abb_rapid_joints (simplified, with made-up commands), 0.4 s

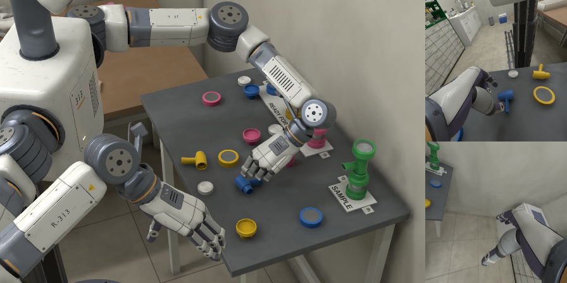R joints 114 88 -83 135 85 -86 47, 400 -330 319, 0 0 -100, 100 0 0, 96, tips 15 -12 123, 21 106 124, 4 106 125, -13 107 122, -28 104 102. L joints 85 22 -107 64 135 -93 -87, 488 118 77, -32 22 -92, 65 76 -5, 26, tips 15 -18 125, 15 -76 125, 6 -43 74, -10 -41 66, -22 -39 60. Torso joints 738. Base. Camera 561 -1046 1186, -11 74 -66, 99 14 -1
T_ROB_R: MoveAbsJ [114.4,88.4,-83.4,135.2,85.5,-86.1,47.0], v10, fine, tool0;
T_ROB_R: g_MoveTo 96.0;
T_ROB_R: Set_thumb [14.9,-12.0,123.1];
T_ROB_R: Set_index [21.1,105.6,124.2];
T_ROB_R: Set_middle [3.9,106.3,125.3];
T_ROB_R: Set_ring [-12.5,106.7,121.6];
T_ROB_R: Set_little [-28.1,104.4,102.2];
T_ROB_L: MoveAbsJ [85.5,22.0,-107.2,64.2,134.9,-93.0,-87.5], v10, fine, tool0;
T_ROB_L: g_MoveTo 26.1;
T_ROB_L: Set_thumb [14.9,-18.2,124.6];
T_ROB_L: Set_index [15.3,-75.5,125.4];
T_ROB_L: Set_middle [6.5,-43.1,74.5];
T_ROB_L: Set_ring [-9.8,-40.6,65.7];
T_ROB_L: Set_little [-21.6,-39.2,59.8];
Set_torso [738.2];
Set_base [0.0,0.0,0.0];

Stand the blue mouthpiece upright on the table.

T_ROB_R: MoveAbsJ [114.5,88.3,-83.4,135.3,85.5,-86.1,47.1], v10, fine, tool0;
T_ROB_L: MoveAbsJ [81.8,9.3,-111.4,50.8,132.6,-105.1,-91.7], v150, fine, tool0;
T_ROB_L: g_MoveTo 26.0;
T_ROB_L: Set_thumb [14.9,-18.0,124.6];
T_ROB_L: Set_index [15.3,-76.4,125.3];
T_ROB_L: Set_middle [6.5,-43.1,74.6];
T_ROB_L: Set_ring [-9.8,-40.7,64.9];
T_ROB_L: Set_little [-21.4,-39.3,59.9];
Set_base [0.0,-0.1,0.0];
